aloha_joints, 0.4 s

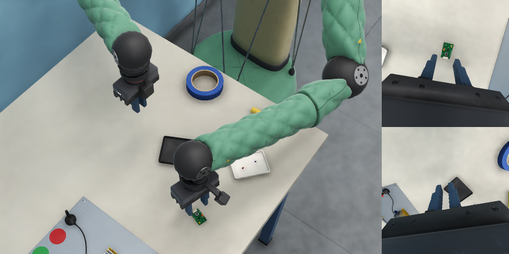R joints 66 3 -71 79 -118 100 -21, 790 220 165, 0 0 -100, -100 0 0, 14. L joints 38 38 -28 80 42 -102 92, 862 481 49, 2 8 -100, 98 -21 0, 38. Torso joints 764. Camera 1280 828 1261, -41 -36 -84, -67 75 0
[0.659, 0.665, -0.484, 1.402, 0.729, -1.773, 1.604, 0.34, 1.151, 0.050, -1.241, 1.374, -2.063, 1.753, -0.365, 0.13, 0.764]

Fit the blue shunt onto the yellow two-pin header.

[0.653, 0.660, -0.486, 1.386, 0.723, -1.755, 1.597, 0.34, 1.151, 0.050, -1.241, 1.373, -2.063, 1.754, -0.365, 0.13, 0.764]
